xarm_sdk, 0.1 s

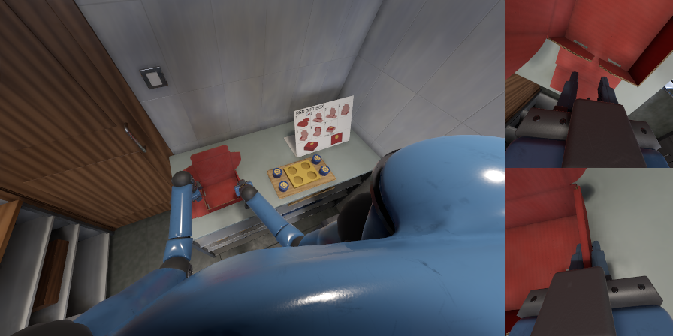R 531 -116 25, 65 3 -76, 4 -100 0, 14. L 517 120 91, 14 -1 -99, -94 -31 -13, 36. Base. Camera 87 -23 898, 51 -19 -84, -35 -94 0
right.set_servo_cartesian([531.1, -116.5, 24.6, 180.0, -40.9, 2.2])
right.set_gripper_position(126)
left.set_servo_cartesian([516.8, 119.7, 91.5, -172.7, -2.8, -72.3])
left.set_gripper_position(325)
base.move(0.0, 0.0, 0.0)

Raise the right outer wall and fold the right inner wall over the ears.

right.set_servo_cartesian([533.8, -120.7, 3.5, 180.0, -42.1, 2.2])
right.set_gripper_position(88)
left.set_servo_cartesian([518.4, 134.4, 86.7, -173.0, -3.8, -63.4])
left.set_gripper_position(298)
base.move(0.1, 0.0, 0.0)
